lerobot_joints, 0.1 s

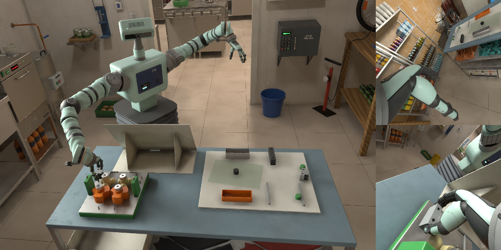R joints 57 88 -78 63 -93 122 -9, 342 -550 82, 0 -1 -100, -62 78 0, 48, tips 13 7 105, 20 67 105, 6 68 105. L joints -30 92 62 111 123 -95 46, 360 471 330, 0 0 -100, -100 0 0, 81, tips 13 10 103, 18 -89 104, 3 -89 105. Torso joints 299. Base. Camera 1507 -942 1003, -65 55 -53, 68 73 -9
{"right_j1.pos": 57.1, "right_j2.pos": 88.0, "right_j3.pos": -77.6, "right_j4.pos": 63.0, "right_j5.pos": -93.5, "right_j6.pos": 122.4, "right_j7.pos": -8.5, "right_grip.pos": 60, "right_thumb_x.pos": 12.7, "right_thumb_y.pos": 6.9, "right_thumb_z.pos": 104.6, "right_index_x.pos": 19.7, "right_index_y.pos": 67.3, "right_index_z.pos": 105.2, "right_middle_x.pos": 5.9, "right_middle_y.pos": 67.8, "right_middle_z.pos": 105.1, "left_j1.pos": -30.0, "left_j2.pos": 92.2, "left_j3.pos": 61.6, "left_j4.pos": 111.0, "left_j5.pos": 123.3, "left_j6.pos": -95.0, "left_j7.pos": 45.8, "left_grip.pos": 100, "left_thumb_x.pos": 12.7, "left_thumb_y.pos": 10.3, "left_thumb_z.pos": 103.3, "left_index_x.pos": 17.8, "left_index_y.pos": -89.0, "left_index_z.pos": 104.3, "left_middle_x.pos": 3.4, "left_middle_y.pos": -89.5, "left_middle_z.pos": 105.3, "t1.pos": 299.3, "forward.pos": 0.0, "left.pos": 0.0, "turn_left.pos": 0.0}

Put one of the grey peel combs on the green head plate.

{"right_j1.pos": 56.7, "right_j2.pos": 87.4, "right_j3.pos": -77.6, "right_j4.pos": 62.5, "right_j5.pos": -93.2, "right_j6.pos": 121.9, "right_j7.pos": -8.5, "right_grip.pos": 42, "right_thumb_x.pos": 14.6, "right_thumb_y.pos": 36.8, "right_thumb_z.pos": 98.7, "right_index_x.pos": 18.7, "right_index_y.pos": 51.4, "right_index_z.pos": 103.2, "right_middle_x.pos": 5.9, "right_middle_y.pos": 54.9, "right_middle_z.pos": 101.4, "left_j1.pos": -30.0, "left_j2.pos": 92.2, "left_j3.pos": 61.6, "left_j4.pos": 111.0, "left_j5.pos": 123.3, "left_j6.pos": -95.0, "left_j7.pos": 45.8, "left_grip.pos": 100, "left_thumb_x.pos": 12.7, "left_thumb_y.pos": 10.2, "left_thumb_z.pos": 103.3, "left_index_x.pos": 17.8, "left_index_y.pos": -89.0, "left_index_z.pos": 104.3, "left_middle_x.pos": 3.4, "left_middle_y.pos": -89.4, "left_middle_z.pos": 105.3, "t1.pos": 299.3, "forward.pos": -0.1, "left.pos": -0.1, "turn_left.pos": 0.0}
